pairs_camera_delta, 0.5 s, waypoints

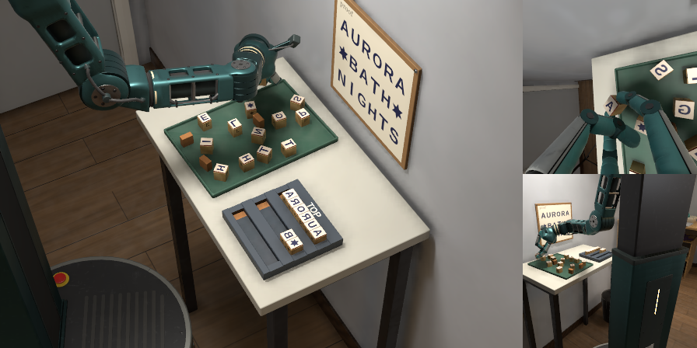R 0 -225 1908, 13 11 99, -14 99 -9, 32, tips 0 30 107, 18 10 156, -20 11 157. Base. Camera 1357, -2 -67 -74

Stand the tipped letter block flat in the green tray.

position x=-3 y=+21 z=+22 rotation rx=+14.9 ry=+16.2 rz=+10.3 grip=-15 thumb thumb_x=+0 thumb_y=+0 thumb_z=+0 index index_x=-12 index_y=-6 index_z=-5 middle middle_x=+12 middle_y=-7 middle_z=-5 | base forward=+0 left=+0 turn_left=+0.0
